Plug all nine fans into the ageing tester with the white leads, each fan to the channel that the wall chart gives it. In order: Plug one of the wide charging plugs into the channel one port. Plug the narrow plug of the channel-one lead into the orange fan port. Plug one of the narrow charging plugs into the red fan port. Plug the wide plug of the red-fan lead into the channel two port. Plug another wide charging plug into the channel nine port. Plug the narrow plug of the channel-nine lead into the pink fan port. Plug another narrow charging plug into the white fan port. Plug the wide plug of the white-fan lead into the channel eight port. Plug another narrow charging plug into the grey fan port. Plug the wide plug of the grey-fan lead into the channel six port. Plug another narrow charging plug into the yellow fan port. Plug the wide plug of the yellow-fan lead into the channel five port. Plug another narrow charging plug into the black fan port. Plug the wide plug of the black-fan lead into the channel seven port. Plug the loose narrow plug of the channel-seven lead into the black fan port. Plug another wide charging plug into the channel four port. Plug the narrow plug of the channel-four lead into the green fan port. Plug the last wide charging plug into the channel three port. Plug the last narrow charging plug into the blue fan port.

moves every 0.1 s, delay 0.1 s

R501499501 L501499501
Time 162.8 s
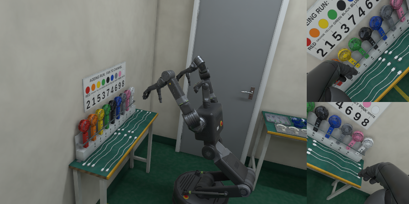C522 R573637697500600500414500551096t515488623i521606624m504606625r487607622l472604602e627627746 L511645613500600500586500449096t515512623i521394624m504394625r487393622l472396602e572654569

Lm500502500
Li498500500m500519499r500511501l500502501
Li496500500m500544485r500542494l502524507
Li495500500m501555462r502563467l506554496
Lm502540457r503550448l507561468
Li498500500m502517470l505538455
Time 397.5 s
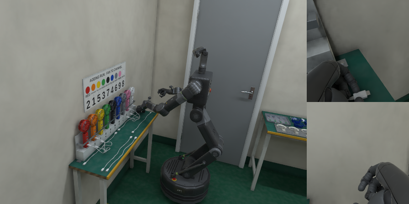C522 R531716825426567491459466585012t517528606i518566608m506543574r490540566l479539559e651706833 L488757795519587545592500460002t518466606i519443608m506456572r490460564l479461558e536700695

L501495498m500500497r500500497
L501488498i501508496m500500497r500500497l500500498
L502482497500499500500t500495498i501506497m500500497r500500497l500500498
L508478493500497500500t500497499i500504498m500500497l500500498
L518474487500492500500m500499498r500499499e504508478
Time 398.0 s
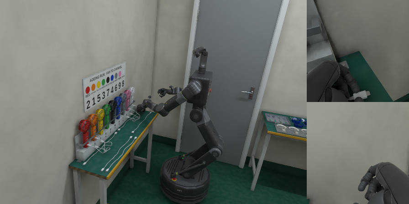C522 R531716825426567491459466585012t517528606i518566608m506543574r490540566l479539559e651706833 L488754795519588544592500460002t518466606i518443608m506456567r490460559l479460554e536700693

L526469481500488500500l500499499
L533465477500486500500t500495498i501505497r499498500
L535463474500485500500i501506497m500500499r499499499
L533463471500483500500t500494498l500499499
L526468468500482500500t501493497i502507496m500500498r500499498
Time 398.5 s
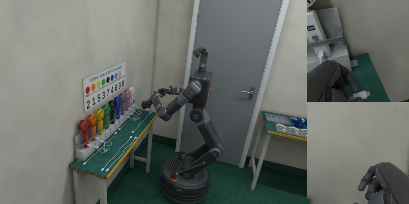C522 R531716825426567491459466584012t517528606i518566608m506543574r490540566l479539559e651706833 L501738786510588547598500479002t517466606i518443608m506455565r490459558l478459552e541706681

L515478467500481500500i501508496
L503489466500480500500i501508496e511507488
L494495464500480500500r500499499e509505488
L490498463500480500500e509505488
L488500463500480500500e509505489
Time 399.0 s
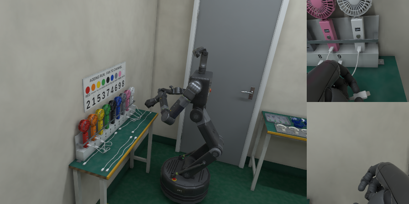C522 R531716825426567491459466584012t517528606i518566608m506543574r490540566l479539559e651706833 L506728769493587549599501513002t518466607i518443609m507455563r490458556l478458551e548711674

L487500463499479500500e508504491
L486500464499479500500e507503493
L484500466500479501500e506503496
L482501469500479501500e504502499
L478500472500480500500e500501503
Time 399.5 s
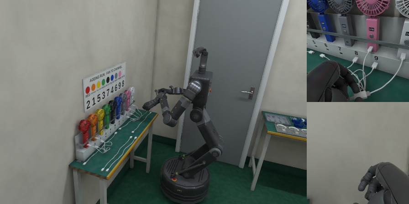C522 R531716825426567491459466584012t517528606i518566608m506543574r490540566l479539559e651706833 L499728751476587543588502547002t518466607i518443609m507455563r490457556l478458551e552713670

L475500476500480500500e497499508
L471500478499480500500t500496498i501505497
L468500482499480501500t500497498i501504497m500500501r500500501
L466500484500479501500m500500502l501501501
L466500486500479501500i501504498r500501502
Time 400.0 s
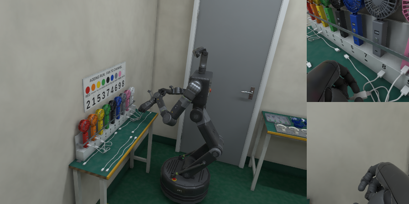C522 R531716825426567491459466584012t517528606i518566608m506543574r490540566l479539559e651706833 L485728738462587531567502574002t518466606i518443608m507455563r490457556l478458551e550713674

L467500487500481500500m500500502l500501501
L470502489500483500500l500500501
L472505490500485500500t501496498i501505497e487490517
L472508489500485501500t501495498i501506497m500500499r500499499l500500499e487489516
L474509490500487501500i501505497
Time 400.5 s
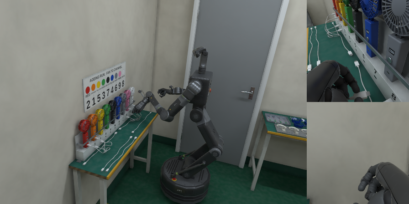C522 R531716825426567491459466585012t517528606i518566608m506543574r490540566l479539559e651706833 L469730732454587518540502592002t518466606i519443608m506455565r490458558l478459553e545709684

L480509492500490500500i501506497m500500498l500499499
L488506496500494500500t500494498r500500499
L495502497t500495498
Lt500497499i500504498
Lm500500501r500500501l501501501
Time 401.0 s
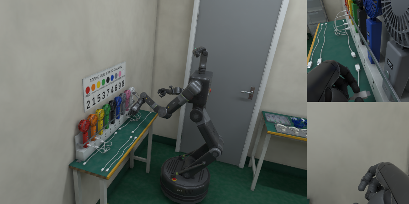C522 R531716825426567491459466585012t517528606i518566608m506543574r490540566l479539559e651706833 L460734729451587510525503597002t518466606i519443608m507455563r490457557l478458552e541705690

Lm500500502
Lt500496498
L496500501501499500500t501493496i502507496
L492500502t501490495i502509494
L488499504502499500500i502510494m500500499r500500499l500499499
